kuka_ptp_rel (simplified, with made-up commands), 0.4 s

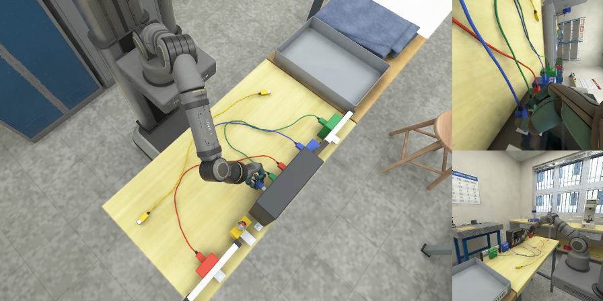R joints 12 50 -15 72 -111 -64 19, 626 -85 870, 59 -2 -81, -1 100 -3, 8, tips 13 24 104, 13 51 106, 5 38 54. Torso joints 497. Base. Camera 682 -330 1695, -24 29 -93, 73 68 2

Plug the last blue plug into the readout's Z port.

PTP_REL {A1 0.03, A2 1.67, A3 -0.10, A4 -2.99, A5 -0.20, A6 -0.47, A7 1.45}
GRIP(0.0)
